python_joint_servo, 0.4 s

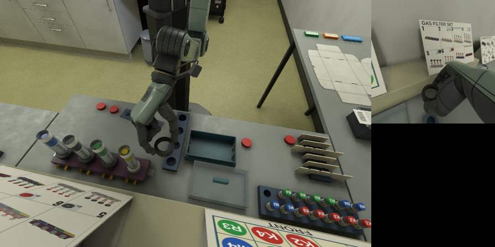R joints 62 11 113 -6 -79 51, 377 -521 201, 49 -11 -86, -23 -97 0, 31, tips 19 22 149, 19 89 150, 8 54 76, -13 52 68. Torso joints 755. Base. Camera 572 -648 622, -38 43 -82, 73 68 2
arm.servo_j([1.081, 0.197, 1.976, -0.099, -1.372, 0.886])
arm.gripper.move(0.031)
arm.move_thumb(0.019, 0.022, 0.149)
arm.move_index(0.019, 0.089, 0.150)
arm.move_middle(0.008, 0.054, 0.076)
arm.move_ring(-0.013, 0.052, 0.068)
torso.move(0.755)
base.move(0.000, 0.000, 0.000)

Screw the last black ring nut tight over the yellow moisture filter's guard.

arm.servo_j([1.231, 0.272, 1.899, -0.097, -1.368, 0.881])
arm.gripper.move(0.016)
arm.move_thumb(0.020, 0.041, 0.145)
arm.move_index(0.022, 0.070, 0.146)
arm.move_middle(0.008, 0.053, 0.076)
